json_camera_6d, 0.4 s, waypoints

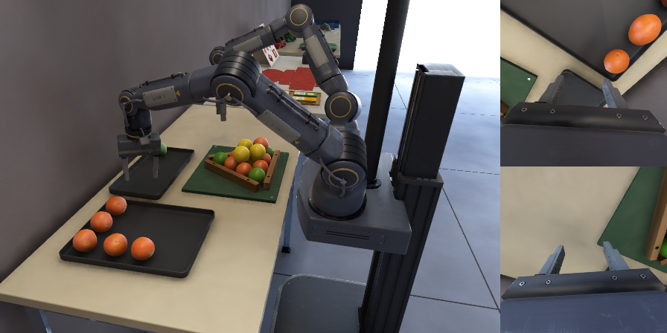R -115 -206 1459, -1 88 48, 29 46 -84, 68. L -313 23 1061, -9 87 49, -94 8 -33, 68. Base. Camera 628, 1 -88 -48
{"right": {"position": [-0.115, -0.206, 1.459], "rotation": [0.957, -0.132, 0.260, 0.291, 0.461, -0.838], "gripper": 0.068}, "left": {"position": [-0.313, 0.023, 1.061], "rotation": [0.323, 0.494, -0.807, -0.942, 0.084, -0.326], "gripper": 0.068}, "base": [0.000, 0.000, 0.000]}

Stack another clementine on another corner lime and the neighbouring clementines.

{"right": {"position": [-0.115, -0.206, 1.459], "rotation": [0.957, -0.132, 0.259, 0.291, 0.461, -0.839], "gripper": 0.068}, "left": {"position": [-0.377, 0.072, 1.037], "rotation": [0.422, 0.481, -0.769, -0.900, 0.122, -0.418], "gripper": 0.068}, "base": [0.000, 0.000, 0.000]}
